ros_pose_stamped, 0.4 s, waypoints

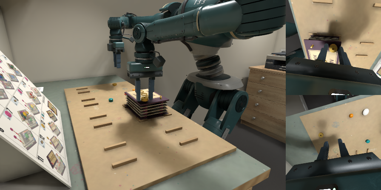R 367 -258 943, 1 0 -100, 0 100 0, 30. L 402 135 893, 1 0 -100, 98 -17 1, 33. Base. Camera 664 649 1097, -42 -85 -32, -90 45 -1
right_pose: {position: {x: 0.3666, y: -0.2578, z: 0.9432}, orientation: {x: 0.000, y: 1.000, z: -0.002, w: 0.003}}
right_gripper: {position: 0.0302}
left_pose: {position: {x: 0.4024, y: 0.1350, z: 0.8931}, orientation: {x: 0.766, y: 0.642, z: 0.002, w: 0.002}}
left_gripper: {position: 0.0334}
base: {forward: 0.0000, left: 0.0000, turn_left: 0.000}

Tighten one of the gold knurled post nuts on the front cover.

right_pose: {position: {x: 0.3666, y: -0.2579, z: 0.9431}, orientation: {x: 0.000, y: 1.000, z: -0.002, w: 0.003}}
left_pose: {position: {x: 0.4023, y: 0.1349, z: 0.8931}, orientation: {x: 0.767, y: 0.642, z: 0.001, w: 0.002}}
left_gripper: {position: 0.0144}
base: {forward: -0.0002, left: -0.0001, turn_left: 0.000}
